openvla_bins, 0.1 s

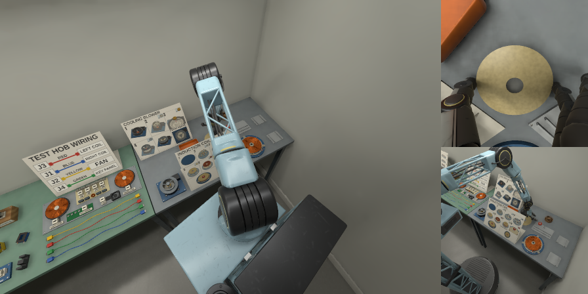R -51 -69 1405, -6 56 83, 28 -79 55, 152, tips 0 -88 176, 30 124 157, 0 87 178, -30 123 158. Base. Camera 1133, 0 -57 -82

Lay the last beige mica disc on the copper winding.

128 128 128 128 128 128 229 128 128 129 128 126 130 128 127 129 128 126 130 128 128 128
